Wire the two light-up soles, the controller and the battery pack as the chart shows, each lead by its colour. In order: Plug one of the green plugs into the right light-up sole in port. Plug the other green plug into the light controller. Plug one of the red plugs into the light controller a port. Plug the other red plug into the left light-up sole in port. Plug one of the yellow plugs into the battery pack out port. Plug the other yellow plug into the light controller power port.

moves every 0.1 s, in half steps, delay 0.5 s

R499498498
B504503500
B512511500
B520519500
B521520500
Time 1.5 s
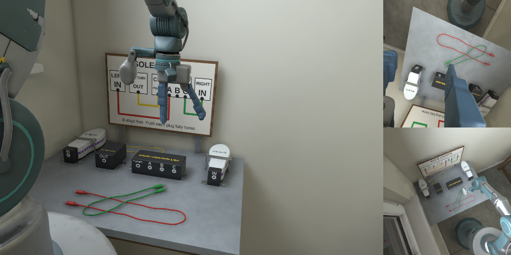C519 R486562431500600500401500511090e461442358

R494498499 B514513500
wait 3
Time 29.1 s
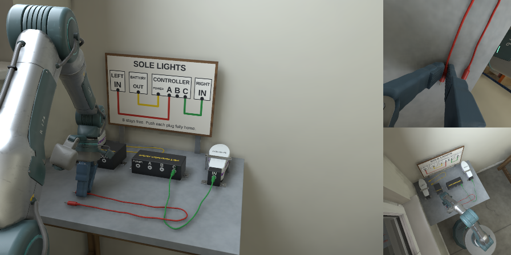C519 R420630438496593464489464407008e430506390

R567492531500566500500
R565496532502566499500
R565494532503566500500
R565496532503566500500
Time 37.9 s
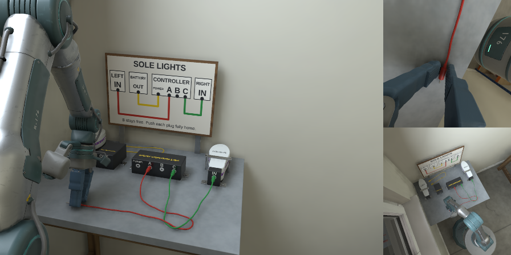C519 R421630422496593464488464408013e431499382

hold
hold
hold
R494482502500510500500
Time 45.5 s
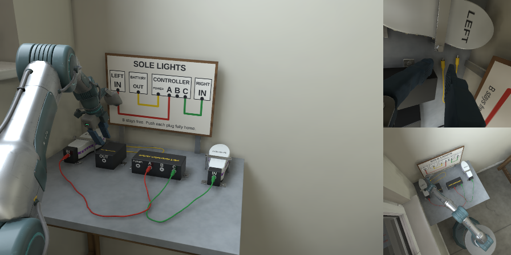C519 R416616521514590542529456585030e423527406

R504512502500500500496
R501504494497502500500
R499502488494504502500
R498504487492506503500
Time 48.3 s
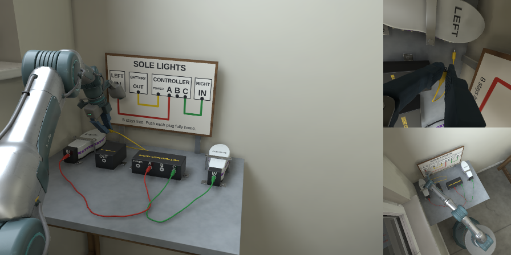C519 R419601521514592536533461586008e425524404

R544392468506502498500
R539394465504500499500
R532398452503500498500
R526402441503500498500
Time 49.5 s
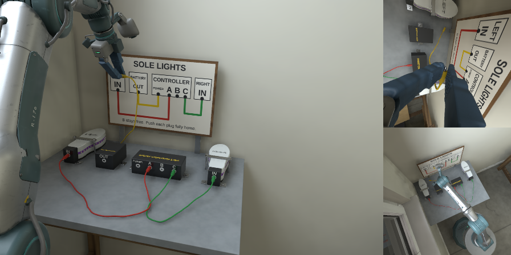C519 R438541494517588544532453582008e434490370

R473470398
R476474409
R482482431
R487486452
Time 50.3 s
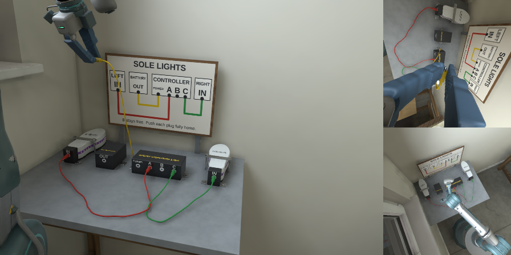C519 R430525455517588544532453582008e435477333

hold
hold
hold
hold
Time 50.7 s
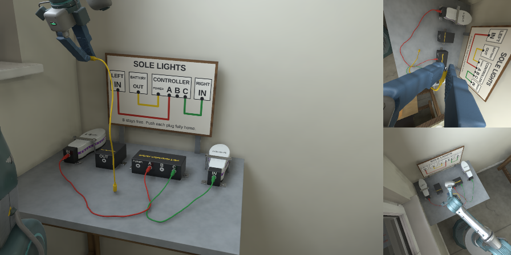C519 R429525452517589543532454583008e435477331

hold
hold
hold
R499470496
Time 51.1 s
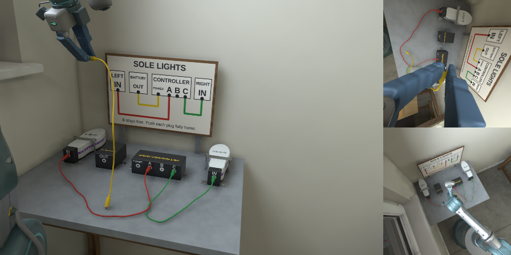C519 R429525452517589543532453582008e435477331

R498446494498500501500
R496438501497500502500
R495454514
R493476535496500501500
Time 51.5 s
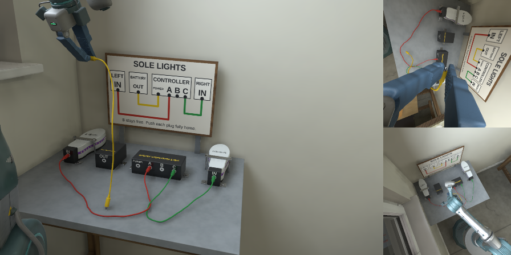C519 R429525452517589543532453582008e435477331

R489496545
R485518541497500502500
R480536520498500501500
R477554479498500501500
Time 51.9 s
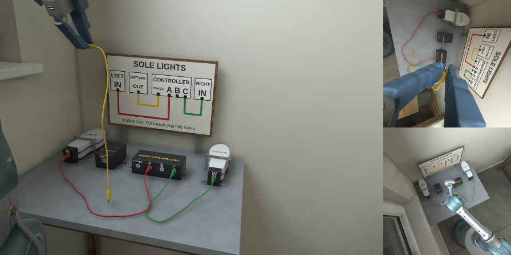C519 R428514454516590542533455583008e435477335

R476568443498500501500
R478584415497500502500
R483596409
R491606427494500502500
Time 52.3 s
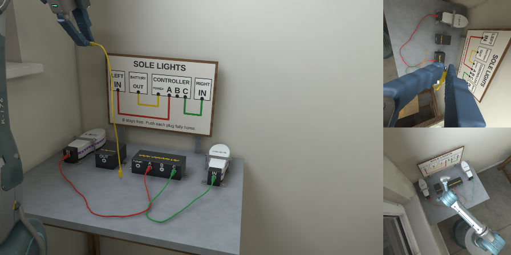C519 R425518461515591539533458585008e433479344

R502604452494500502500
R505586476494500502500
R507560490497500502500
R505530494
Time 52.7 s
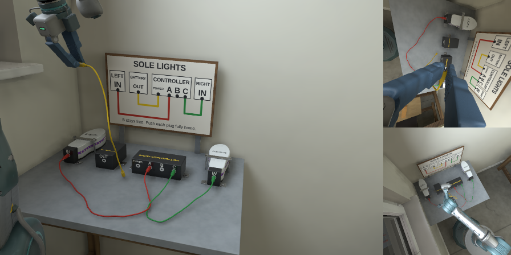C519 R420535447515591538534459585008e435477330

R504510495498500501500
hold
R502496499
hold
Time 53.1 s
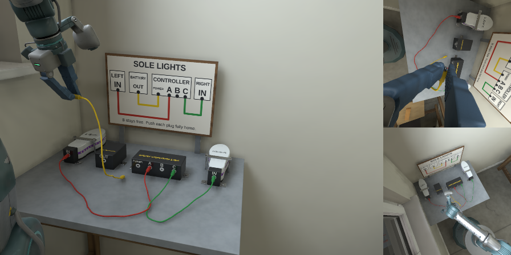C519 R420553441514593535534462586008e435476327

hold
R500514500
R498536504
R496566508
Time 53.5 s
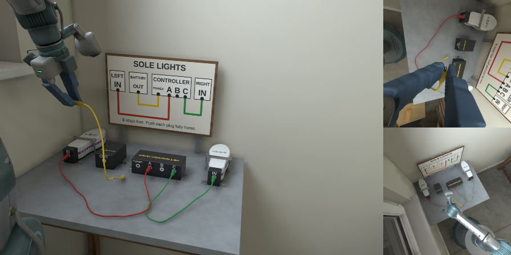C519 R421555440514593534534463586008e435476328

R495590511
R495604514500502500500
R495608516
R494610522
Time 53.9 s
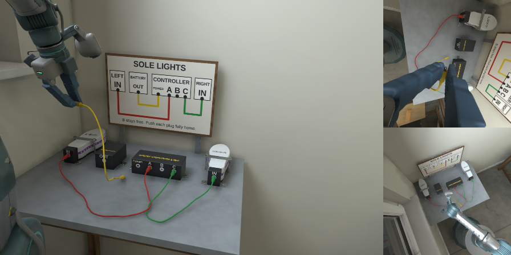C519 R421558441514593534534463586008e435477329

R494610526501502502500
R494606532
R492602540
R493600547500500500500
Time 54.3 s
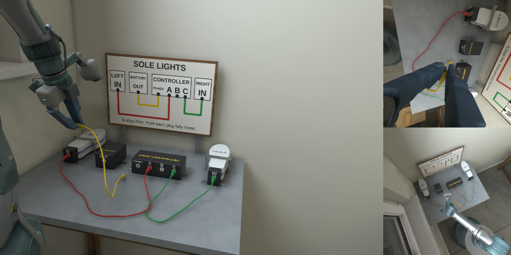C519 R419579444514593534535463586008e432478339

R494598554500502500500
R496596545
R498592531501502502500
R499574516501500502500
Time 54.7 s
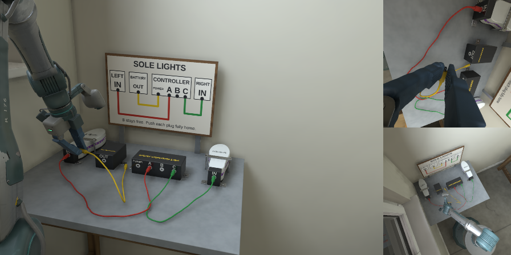C519 R418602451514593533536464586008e428484356

R502552506501500502510
R501526502501500502508
hold
R503498500502500499500
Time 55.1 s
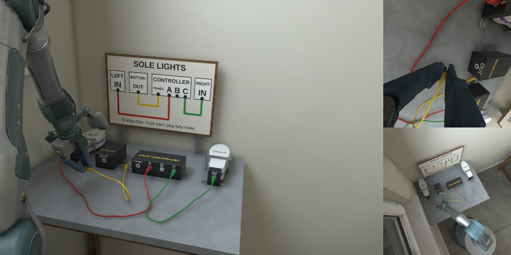C519 R417622460515594532537465586008e424494374

hold
hold
hold
hold
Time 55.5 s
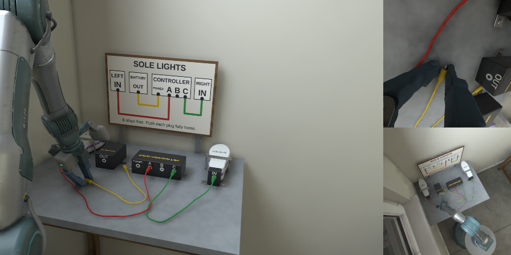C519 R416630461514594532538465586017e423497379

hold
R500498497
R500496497
R498484494
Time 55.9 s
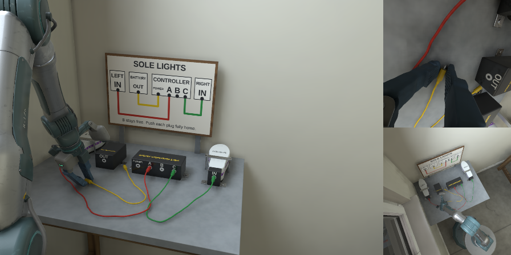C519 R417630461515593532537464586016e423497379

R497468490500496500500
R496466488500476500500
R497476492500452500500
R498484497500438500500
R496486498501438502500
R496486495501442502500
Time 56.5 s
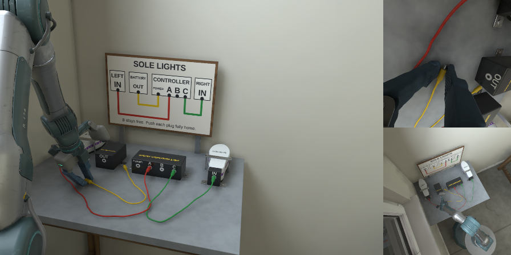C519 R416628461515593533537464586016e423496377

R496488495500444500514
R496488495500444500500
R496486495500442500500
R496486495500442500500
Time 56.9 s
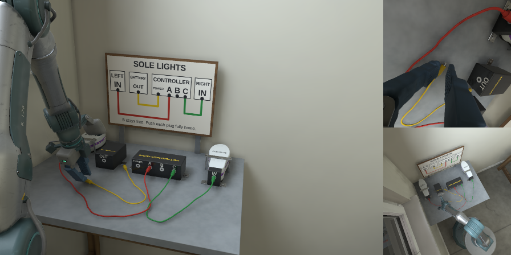C519 R415623460501593536502464593016e427493373

R496484495500432500500
R495484494500420500500
R499482496501412502500
R502482496500410503500
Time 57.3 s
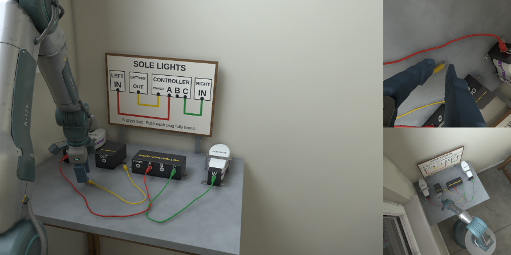C519 R414622459487594533466465587030e431492372

R506486498498408501500
R510492500500410500500
R513498501500410500500
R516500501500410500500
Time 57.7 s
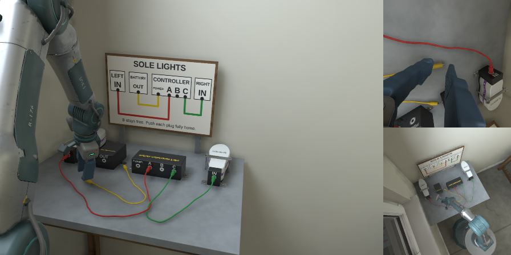C519 R413619458474594524431465563030e435493374

R514502502500410500500
R514502502500412500500
R515502504499412498500
R517504503499414498500
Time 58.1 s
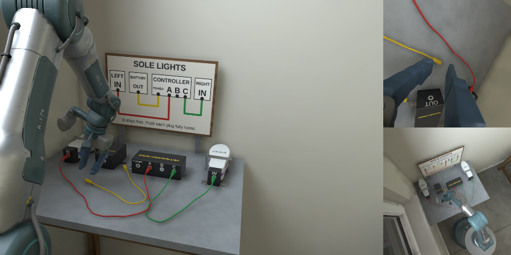C519 R415617459464593504407464508030e438498382

R511502502499440498500
R504500499500474500500
hold
hold
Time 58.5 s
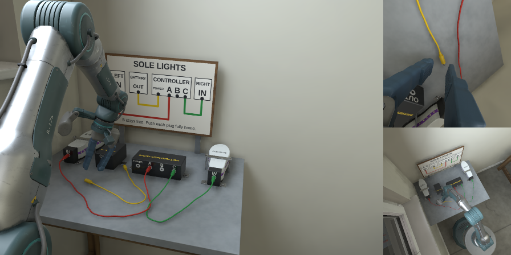C519 R418618460471593480425464445030e438507392

R499514486499498498489
R497534475497492500500
R493548470497490500500
R493550473500492500493
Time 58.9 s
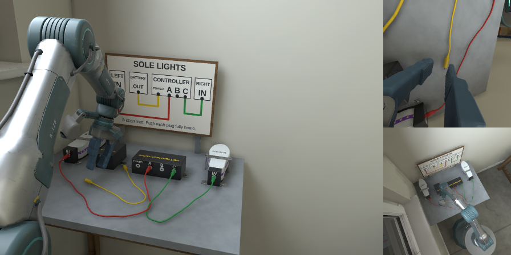C519 R420618460478593472442464427030e437510395

R495540479
R495524486500498500500
R497512492
hold
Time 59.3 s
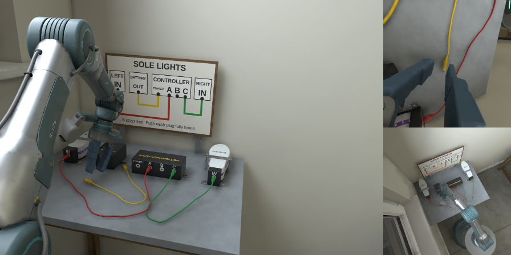C519 R419623457479593470445463425019e436512396

R498506497500500500485
hold
hold
hold
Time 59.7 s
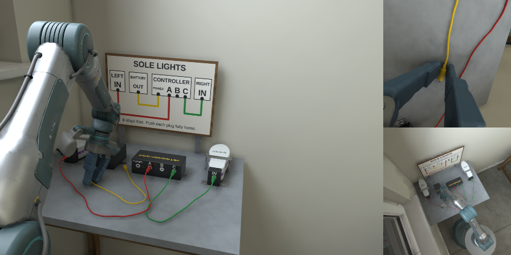C519 R418630454480593470447464423015e435513397

hold
hold
R498490494500510500500
R496478491500522500500
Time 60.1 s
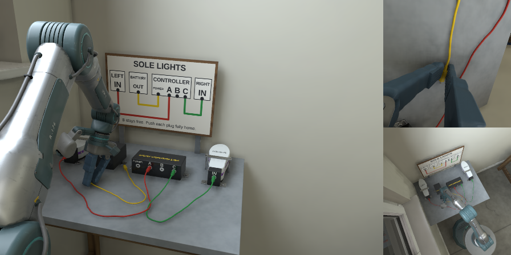C519 R418631454480593470447464423009e435513397

R495468489500542500500
R495470489500558500500
R497474490501568502500
R496476488501568502500
R495478486500568500500
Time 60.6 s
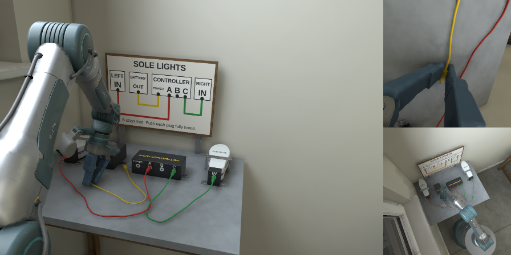C519 R418630454478593471444464426009e435511395

R494482485500568500500
R495484484501568502500
R496486481501568502500
R495488479500566500500
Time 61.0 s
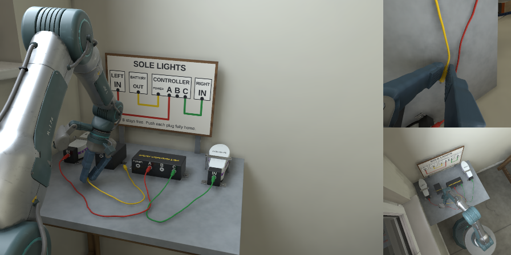C519 R417625452469593482418464455009e438503388

R496490481500562500500
R498492487502540499500
hold
hold
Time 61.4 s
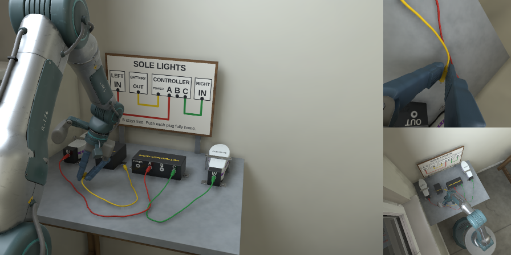C519 R415621449463593499407463499009e439495378

hold
hold
R494498478500502500500
R485498456497506500500
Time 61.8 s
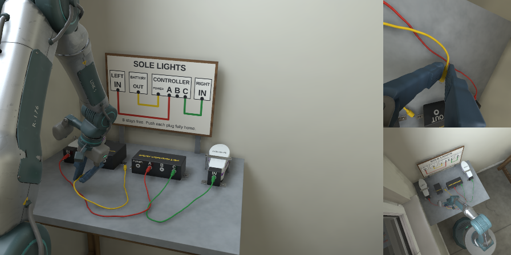C519 R415620446466593512412464532009e438491372

R479496434499508498500
R475494422500510500500
R473496416500510500500
R474496420500510500500
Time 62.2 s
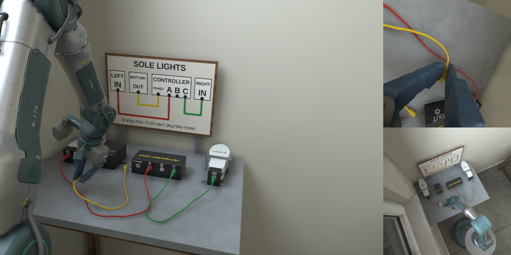C519 R415620446466593512412464532009e437491371

R479498436498508501500
R485496452498506501500
R493498473
hold
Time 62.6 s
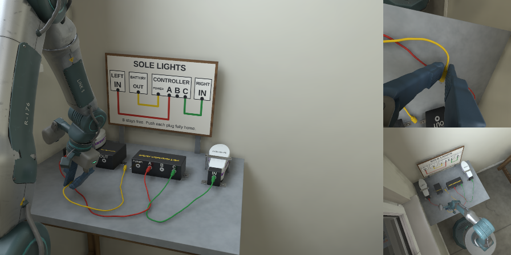C519 R410620432467593514415464537009e435485361

hold
hold
R489490485
R478480469502498499500
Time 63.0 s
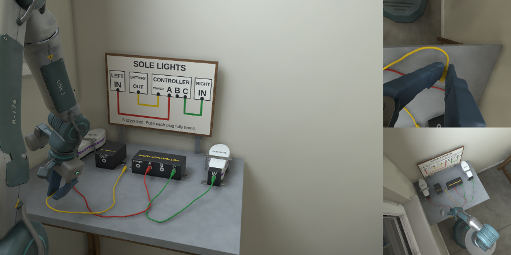C519 R406620420468593515417464542009e434482354

R466472453502496499500
R459468443500494500500
R456466440
R459468443498496501500
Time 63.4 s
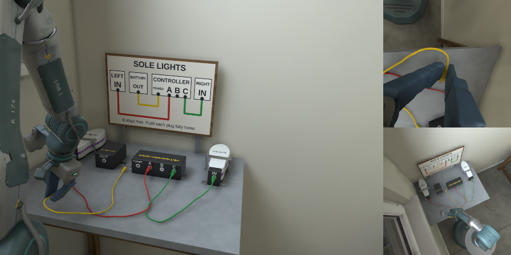C519 R405619419467593515417464542009e433482353

R467474452498496501500
R477480465498496501500
R487488482
R495494494
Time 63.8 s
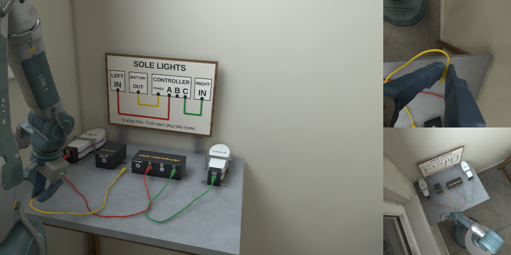C519 R398614410468594515415465540009e432479341

hold
hold
hold
hold
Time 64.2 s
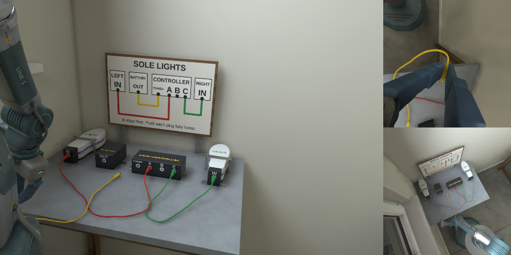C519 R392610401468594514414465538009e433477334

hold
hold
R512496523501498502500
R524494550503494500500
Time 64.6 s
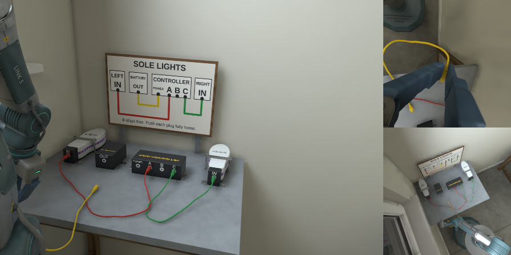C519 R392610401467594513414465538009e433477334

R536494577500492500500
R540496589500492500500
R542500595502494499500
R542504595502492499500
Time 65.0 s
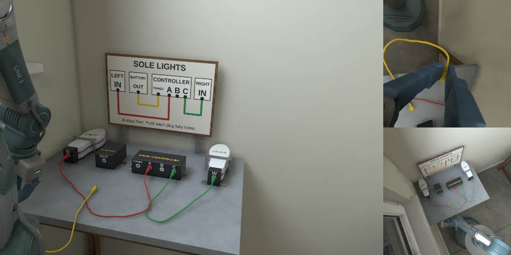C519 R392609403467593514414464537009e433477335

R541510594502492499500
R541516594502492499500
R538524593502494499500
R538530593502492499500
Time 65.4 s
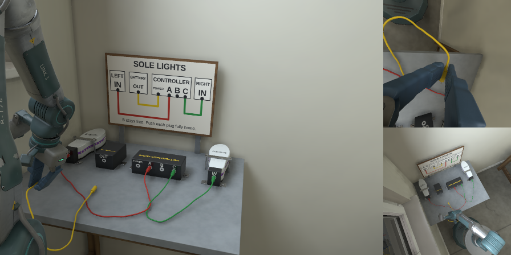C519 R400609421466593511413464532009e433480348

R539534591503492500500
R538534589503492500500
R536532590502494499500
R531528591502494499500
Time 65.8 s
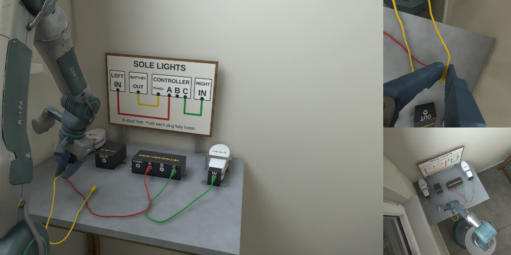C519 R408613441466593509411464527009e435487365

R523518580503494500500
R516508560503496500500
R508500531
R503496510
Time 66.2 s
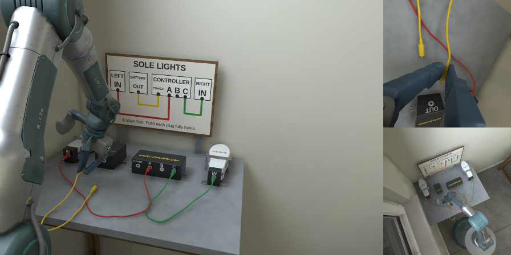C519 R416620460465593507409464522009e438498382

hold
hold
hold
hold
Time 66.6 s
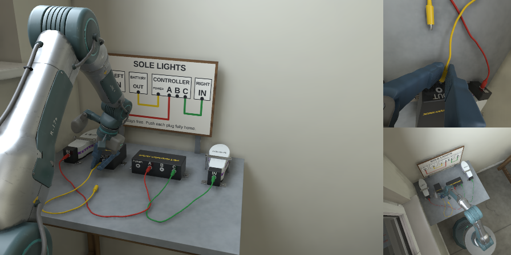C519 R420623473465593507409464519009e440506391

hold
hold
hold
hold
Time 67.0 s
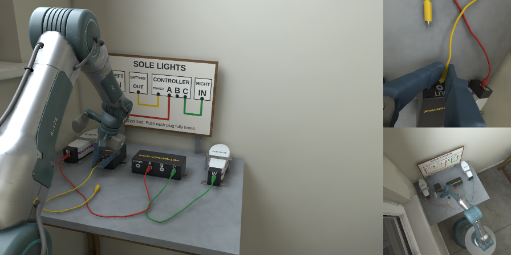C519 R420623473465593507409464519009e440506391

hold
hold
R502500506
R502500513
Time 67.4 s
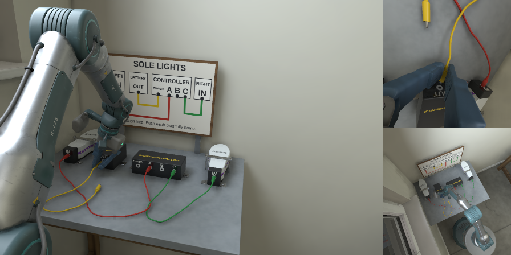C519 R420623473465593507409464519009e440506391

R503500520
R504498519
R504498512
R502498506500500500500
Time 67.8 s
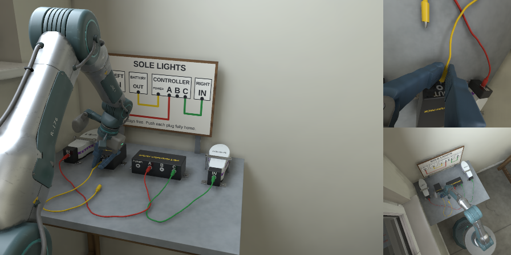C519 R420623474465593507409464519009e440507391

hold
hold
R503500508
R503500515
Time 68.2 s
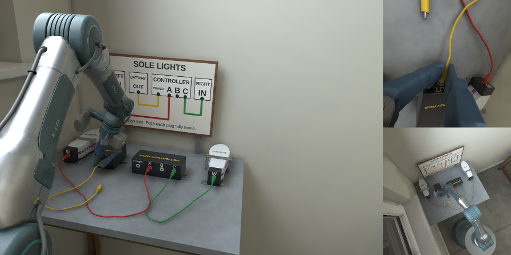C519 R420623477465593507409464519008e441509394

R505500516
R503500518
R503500510
hold
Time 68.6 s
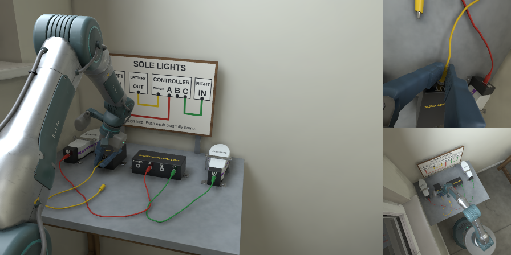C519 R420623477465593506409464519008e441509394

R501500504
R500500500
R500500497
hold
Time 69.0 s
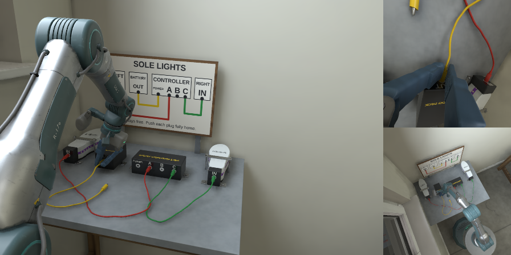C519 R420623478465593506408464519008e441511395

hold
R500500497500500500511
hold
hold
